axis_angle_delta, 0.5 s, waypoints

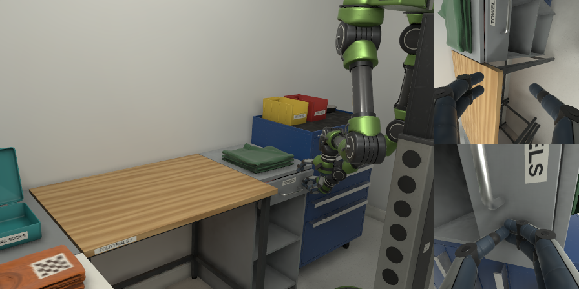R 510 -165 714, 95 -2 -30, 30 -1 95, 0, tips 0 -5 144, 12 5 145, -12 3 146. L 299 126 886, 71 -1 -70, -70 1 -71, 70, tips 0 44 146, 12 -43 147, -12 -43 147. Base. Camera -672 1460 1497, 73 -62 -28, -64 -77 3

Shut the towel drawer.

right position: 1.3 0.0 -0.1; rotation: -0.11 -0.99 0.02 0.7; gripper: 0.0; thumb: 0.0 0.1 0.0; index: 0.0 0.1 0.0; middle: 0.0 0.0 0.0
left gripper: 7.0; thumb: 0.0 0.0 0.0; index: 0.0 0.0 0.0; middle: 0.0 0.0 0.0
base: 0.0 0.0 0.0
